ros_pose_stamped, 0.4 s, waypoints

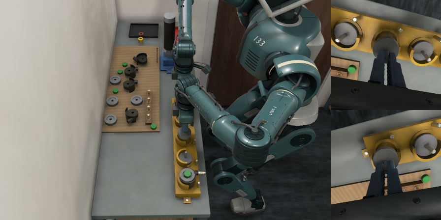R 365 40 114, 0 0 -100, 0 100 0, 6. L 368 216 113, 0 0 -100, 0 100 0, 7. Base. Camera 454 949 1049, -2 -66 -75, -100 2 0
right_pose: {position: {x: 0.3654, y: 0.0398, z: 0.1137}, orientation: {x: -0.001, y: -1.000, z: 0.002, w: 0.000}}
right_gripper: {position: 0.0064}
left_pose: {position: {x: 0.3681, y: 0.2164, z: 0.1127}, orientation: {x: 0.000, y: 1.000, z: -0.001, w: 0.001}}
left_gripper: {position: 0.0066}
base: {forward: 0.0000, left: 0.0000, turn_left: 0.000}

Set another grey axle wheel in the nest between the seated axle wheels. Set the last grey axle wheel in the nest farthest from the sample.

right_pose: {position: {x: 0.3661, y: 0.0398, z: 0.1019}, orientation: {x: -0.001, y: -1.000, z: 0.002, w: 0.000}}
right_gripper: {position: 0.0004}
left_pose: {position: {x: 0.3671, y: 0.2165, z: 0.1009}, orientation: {x: 0.000, y: 1.000, z: -0.001, w: 0.000}}
left_gripper: {position: 0.0000}
base: {forward: 0.0001, left: 0.0000, turn_left: 0.000}
